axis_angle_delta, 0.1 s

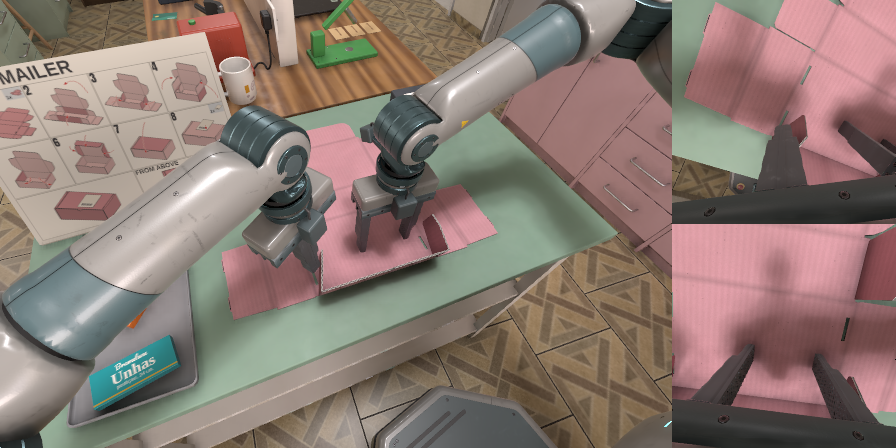R 541 -26 15, 1 0 -100, -25 -97 0, 80. L 546 133 67, -3 -11 -99, 35 -93 10, 0. Base. Camera 305 245 552, 48 -32 -82, -56 -83 0

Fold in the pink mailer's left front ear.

right position: 0.0 0.1 -1.3; rotation: 0.63 0.06 0.78 0.1
left position: -1.1 -2.2 -0.5; rotation: -0.23 -0.09 -0.97 12.4; gripper: 0.0
base: 0.0 0.0 0.0
